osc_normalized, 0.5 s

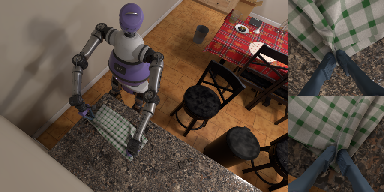R 607 67 30, -7 42 -90, 96 27 5, 2. L 654 473 29, 0 0 -100, -88 47 0, 3. Camera 927 593 1249, -50 -21 -84, -54 84 11

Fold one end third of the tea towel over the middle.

[-0.234, 0.031, 0.237, -0.297, 0.101, -0.039, 0.89, -0.254, 0.023, 0.237, 0.220, 0.073, 0.076, 0.90]
